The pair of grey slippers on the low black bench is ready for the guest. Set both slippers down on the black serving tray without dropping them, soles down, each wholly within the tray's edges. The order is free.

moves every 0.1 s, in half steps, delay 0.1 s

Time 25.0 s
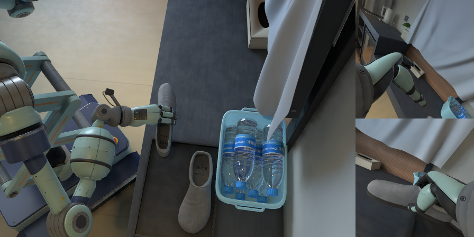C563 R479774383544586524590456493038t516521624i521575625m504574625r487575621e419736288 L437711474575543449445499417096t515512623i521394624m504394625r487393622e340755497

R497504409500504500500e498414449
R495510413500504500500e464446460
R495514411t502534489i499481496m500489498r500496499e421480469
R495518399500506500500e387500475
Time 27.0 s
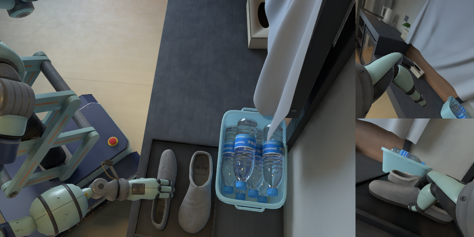C563 R478794335546586521589456487035t515521625i521572625m504571625r487572621e369735284 L437711474575543449445499417096t515512623i521394624m504394625r487393622e340756497

Rt500501499r500502500
Rt501499499i500503500m500503500r500503500
Rt501494499i500507500m500507500r500506500
Rt501490500i500510500m500511500r500509500
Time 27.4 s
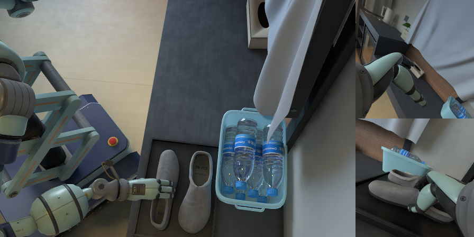C563 R478795335546586521589456487041t515519624i521575625m504575625r487576621e369735284 L437711474575543449445499417096t515512623i521394624m504394625r487393622e340756497

Rt500488500i500511500m500511500r500511500
Rt499489500i500510500m500510500r501511500
Rt499490500i500510500m500510500r501511500
Rt500490500i500510500m500510500r500511500
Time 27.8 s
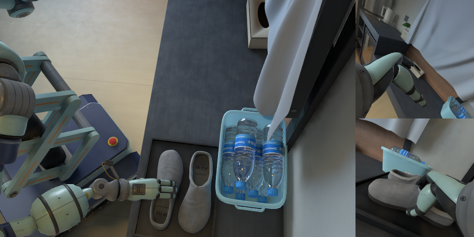C563 R478795335546587521589456487068t515506624i521589625m504588625r487589621e369734284 L437711474575543449445499417096t515512623i521394624m504394625r487393622e340756498

Rt500490500i500510500m500510500r500510500
Ri500506500m500506500
Ri500501500r500502500
hold
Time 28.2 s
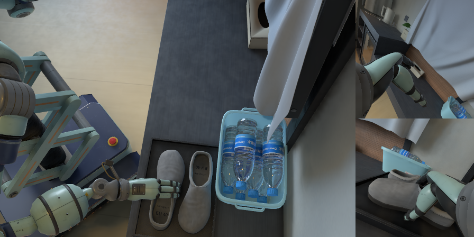C563 R478795335546587521589456487090t515495624i521601625m504599625r488600621e369734284 L437711474575543449445499417096t515512623i521394624m504394625r487393622e340756497

hold
hold
R498496498
R495490497
R495482497
